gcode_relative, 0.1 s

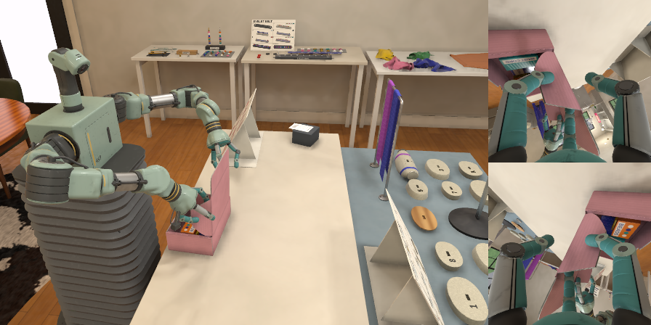R 517 -156 199, 42 48 -77, -80 59 -7, 57, tips 0 -36 147, 32 18 147, -32 17 147. L 523 140 200, 41 -49 -77, 82 58 6, 56, tips 0 36 146, 32 -18 147, -31 -18 147. Base. Camera 851 -1123 942, -18 86 -48, 98 19 -2

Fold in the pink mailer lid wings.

T1 G91 G1 X-0.9 Y1.0 Z-0.5 A0.2 B0.5 C-2.9 S56.3
T1 M100 (index) -0.9 1.2 -0.9
T1 M100 (middle) 0.7 1.0 0.0
T2 G91 G1 X-1.1 Y-1.3 Z-0.2 A-0.1 B0.6 C2.4 S54.9
